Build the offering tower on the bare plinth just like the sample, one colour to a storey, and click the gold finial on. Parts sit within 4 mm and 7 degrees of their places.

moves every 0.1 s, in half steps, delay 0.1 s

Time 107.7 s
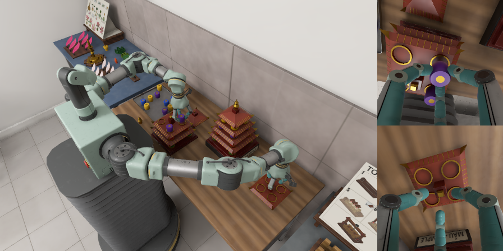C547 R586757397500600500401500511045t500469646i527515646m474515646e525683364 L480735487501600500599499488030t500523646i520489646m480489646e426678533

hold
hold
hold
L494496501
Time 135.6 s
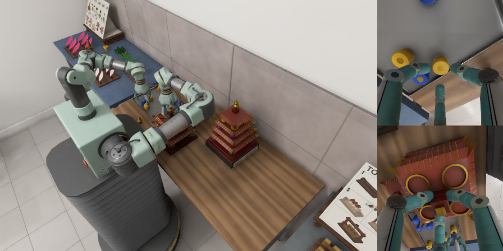C547 R465730489501600500401501510026t500478646i518509646m482510645e507667433 L418762552501600500551500414041t500529646i525486646m475485646e350682553

Rt500499500i501501500m499501500 L499544494
R500498496t500498500i502501500m498501500 L500538496t500497500i497501500m503502500
Rt500497500i503502500m497501500 L501526497t500489500i491505500m510506500
R500494496t500494500i507504500m494503500 L499512498t500492500i493504500m507504500
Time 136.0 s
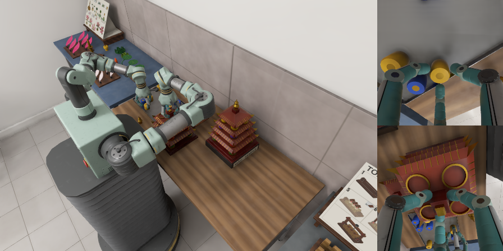C547 R466730489501600500401501510031t500475646i520510646m479511646e507667433 L418769551500600500551500414036t500525646i522487646m477487646e352686553

R499478498t500494500i507504500m494504500 Lt500496499i494504498m506504498
R502458495t500498500i503503501m497502501 L499500498t500491495i487508493m514508492
R514436484m499501501 Lt500484491i478513486m522513486
R529424464t500501500 Lt500483492
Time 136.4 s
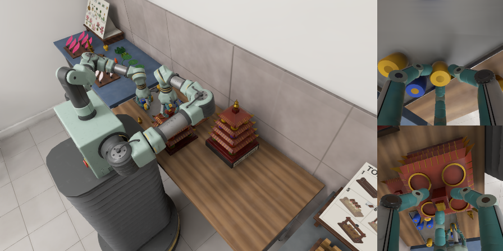C547 R466725488501600500401501510042t500471646i525514647m475514646e508663432 L418770551500600500551500414030t500523646i520489646m480489646e352686553

R552432440
R568452420 Li479511488
R580474407
R583486406
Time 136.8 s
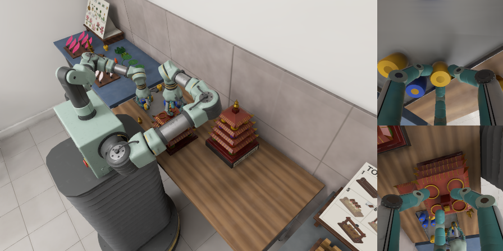C547 R477715476501600501401501510041t500471646i525514647m475514647e515657417 L418770551500600500551500414030t500523646i520489645m480489645e352686553

R583494406498500501500
R583496406
R583496406
R583496406
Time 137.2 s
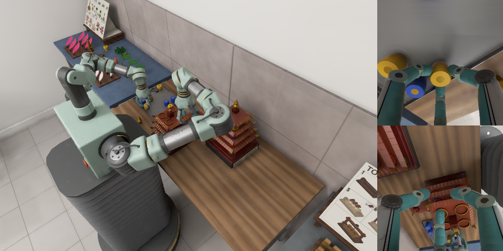C547 R494714458501600500401501510041t500471646i525514647m475514647e522657396 L418770551501600500551500414030t500523646i520489645m480489645e351686553

R577500411
R568504420
R551510439498500501500
R535512459
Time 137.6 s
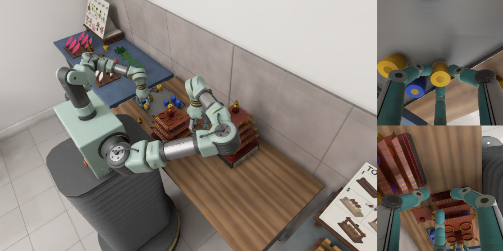C547 R505715446500600500401500510041t500471646i525514647m475514647e524658378 L418770551500600500551500414030t500523646i520489645m480489646e351686553

R518510479
R507504492
hold
hold
